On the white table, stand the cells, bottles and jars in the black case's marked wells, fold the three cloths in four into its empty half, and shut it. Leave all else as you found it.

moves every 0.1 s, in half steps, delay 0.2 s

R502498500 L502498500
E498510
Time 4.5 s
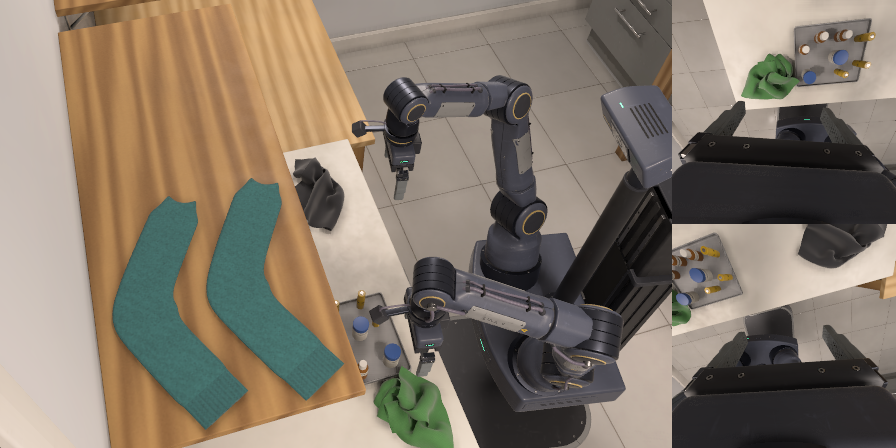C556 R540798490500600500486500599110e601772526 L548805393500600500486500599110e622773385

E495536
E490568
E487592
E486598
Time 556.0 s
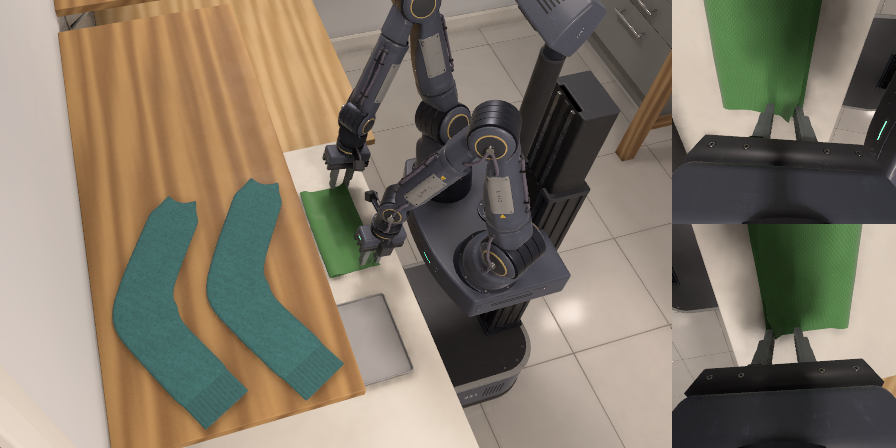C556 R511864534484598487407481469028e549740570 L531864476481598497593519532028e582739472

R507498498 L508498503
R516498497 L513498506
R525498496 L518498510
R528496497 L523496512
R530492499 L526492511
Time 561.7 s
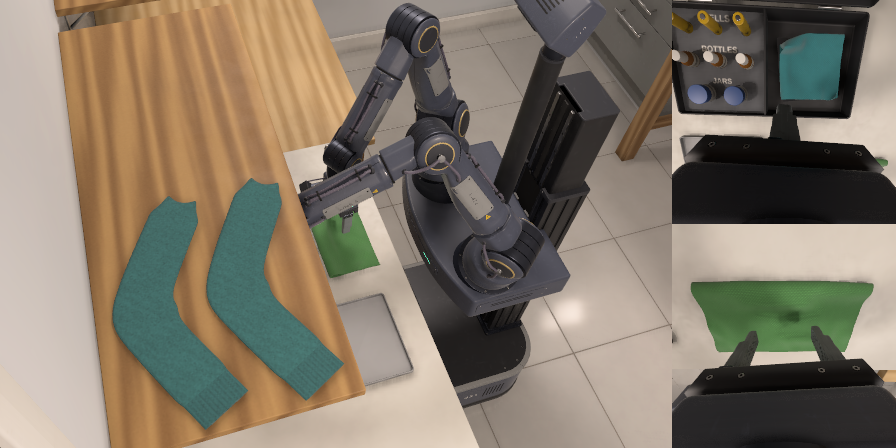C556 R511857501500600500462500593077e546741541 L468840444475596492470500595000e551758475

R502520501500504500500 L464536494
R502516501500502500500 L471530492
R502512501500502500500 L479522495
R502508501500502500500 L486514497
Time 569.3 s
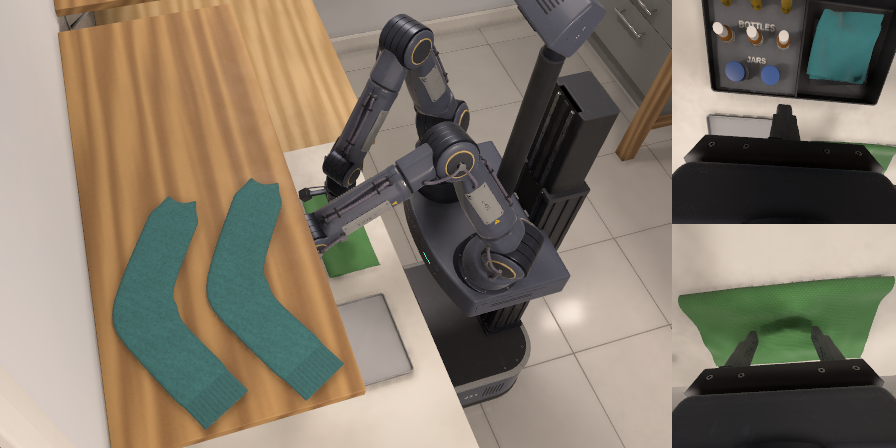C556 R512864501500600500468500595077e543743537 L489834431483598495468499595000e565746465

L571498488500500494500
L574498487502500494500
L570498488502500494500
L563500489
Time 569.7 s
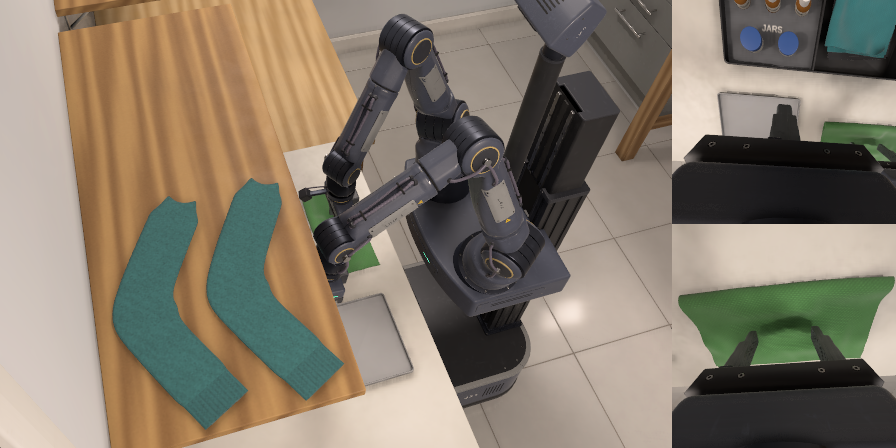C556 R512864501500600500468500595077e543743537 L504833428487599496468500595000e575741463

L554500491501500496500
L547498493501500496500
L538498494501500496500
L529498495
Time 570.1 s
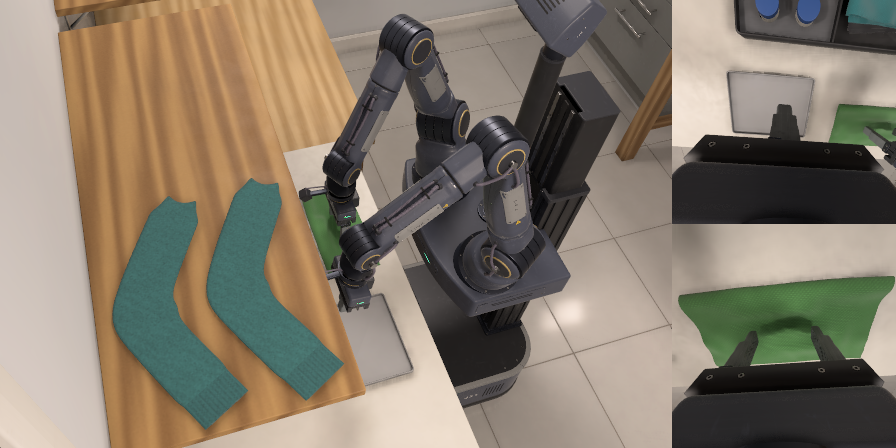C556 R512864501500600500468500595077e543743537 L517833425490599497468499595000e584738460

L522500497501500498500
hold
hold
L502498501
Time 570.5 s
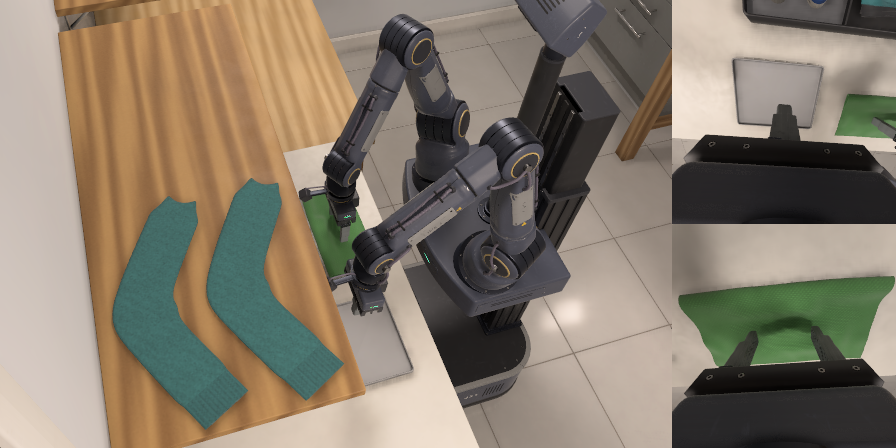C556 R512864501500600500468500595077e543743537 L522834424491600498468499595000e587737459

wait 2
R502502501
R502506501
R502508501
R502508501
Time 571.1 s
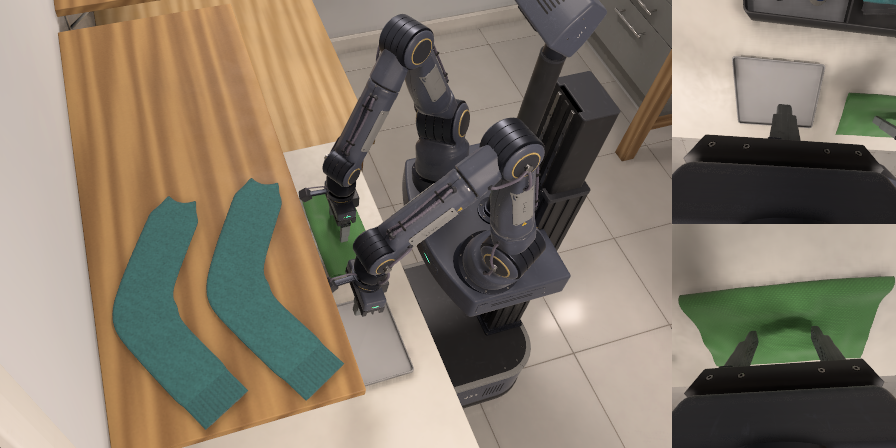C556 R512864501500600500468500595077e543743536 L522833424492600498468499595000e587737459

R502508501
R502506501
R501506503
R501508503
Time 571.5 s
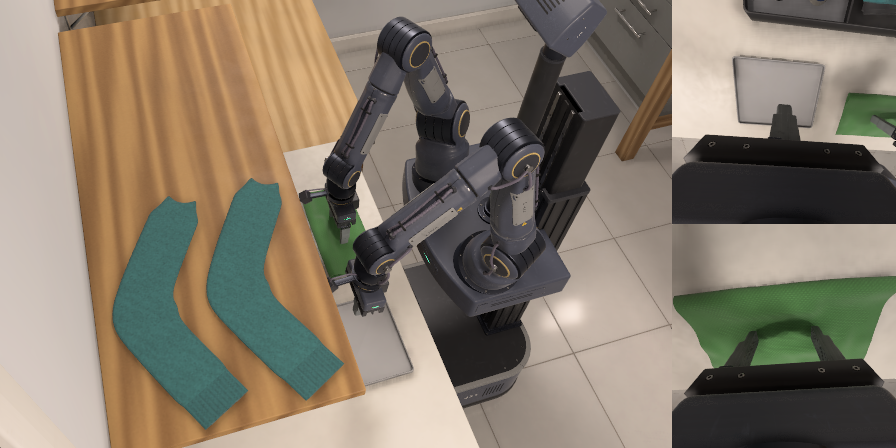C556 R512866501500600500468500595077e542744535 L522833424492600498468499595000e587737459

R500508500
R502498501
hold
hold
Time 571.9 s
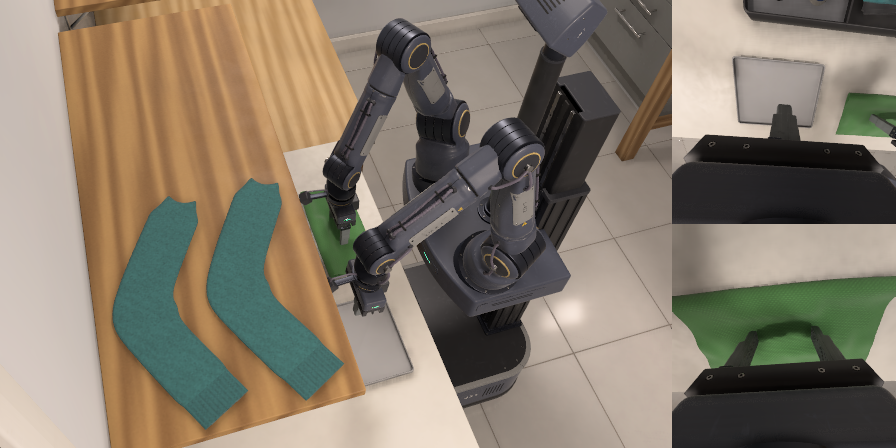C556 R512867501500600500468500595077e542744535 L522833424492600498468499595000e587737459

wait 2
R500500500
hold
R502502501
R502504501
hold
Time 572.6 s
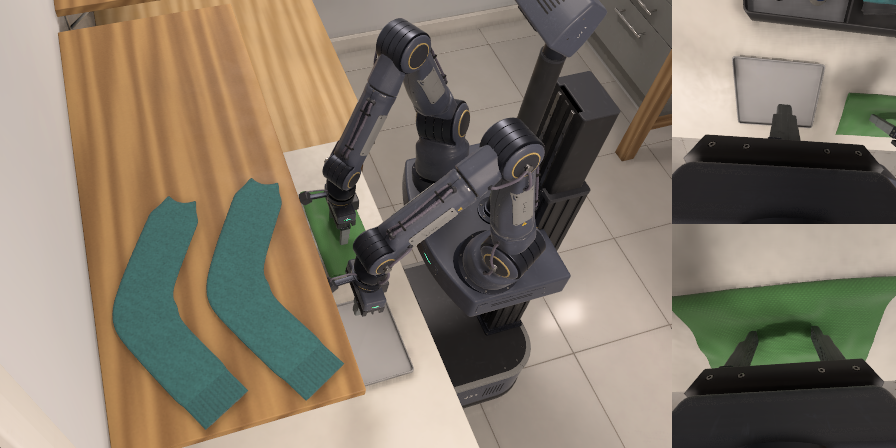C556 R512867501500600500468500595077e542744535 L522833424492600498468499595000e587737459

R502504501500500500496
hold
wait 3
R501506503
R501504503500500500493
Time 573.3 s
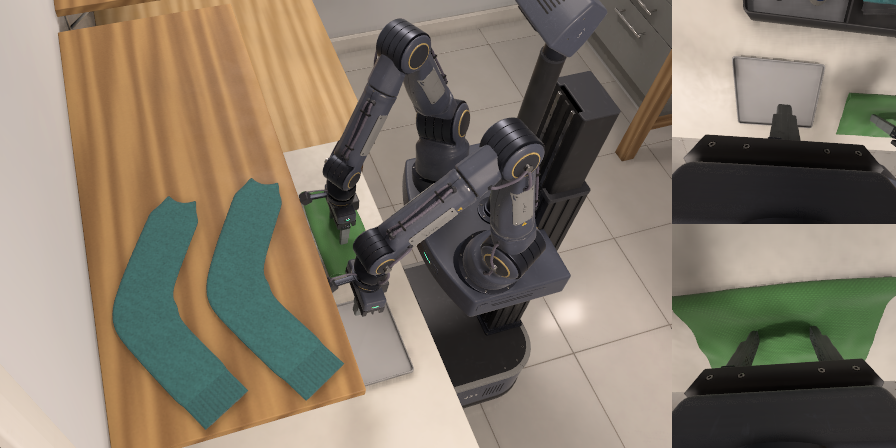C556 R512867500500600500468500595073e542744535 L522833424492600498468499595000e587737459

hold
hold
R502506501
R502506501500500500493
R502504501
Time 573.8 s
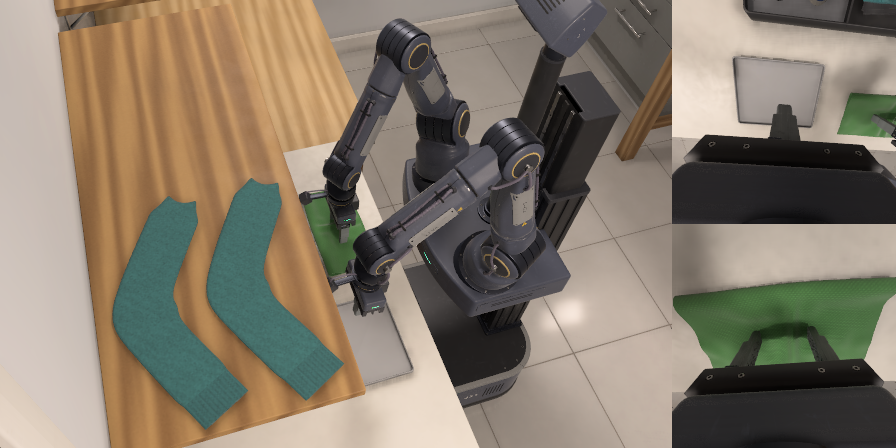C556 R512867501500600500468500595067e541744535 L522833424492600498468499595000e587737459

R501504503
hold
R501504503500500500493
hold
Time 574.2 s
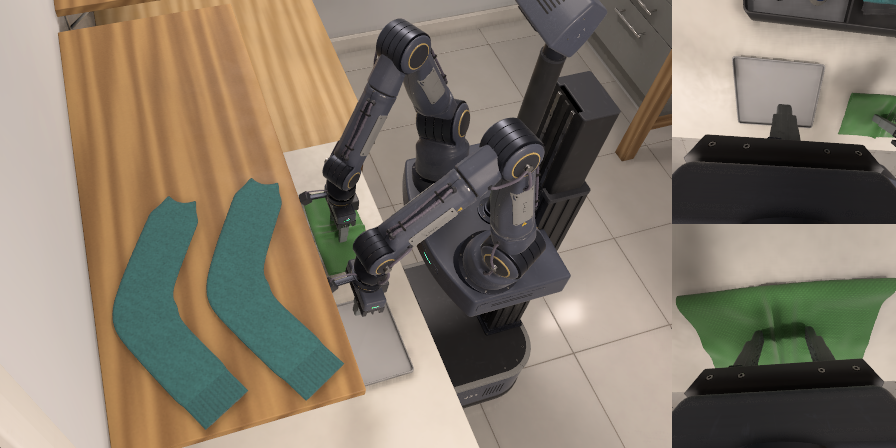C556 R512867500500600500468500595060e541744535 L522833424492600498468499595000e587737459

R502506501
hold
R501504503500500500492
hold
hold
